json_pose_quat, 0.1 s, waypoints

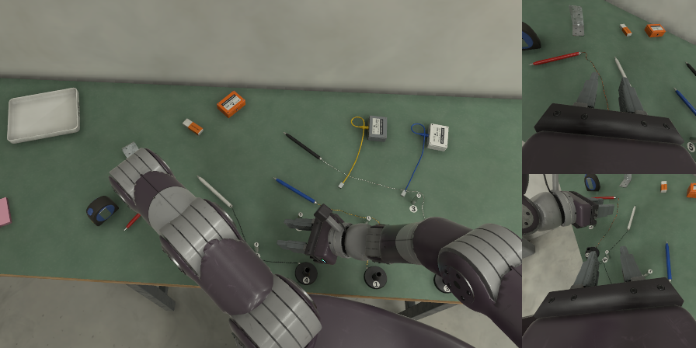R 274 227 1009, 0 82 -58, 100 0 0, 40. L 273 442 941, 66 55 -52, 64 -77 0, 39. Camera -10 176 1922, 40 15 -90, 33 -94 -2
{"right": {"position": [0.274, 0.227, 1.009], "rotation": [0.326, -0.630, -0.626, -0.324], "gripper": 0.040}, "left": {"position": [0.273, 0.442, 0.941], "rotation": [0.167, -0.820, -0.295, -0.462], "gripper": 0.039}}

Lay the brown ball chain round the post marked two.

{"right": {"position": [0.273, 0.228, 1.009], "rotation": [0.328, -0.626, -0.631, -0.322]}, "left": {"position": [0.289, 0.458, 0.901], "rotation": [0.168, -0.820, -0.293, -0.462], "gripper": 0.012}}
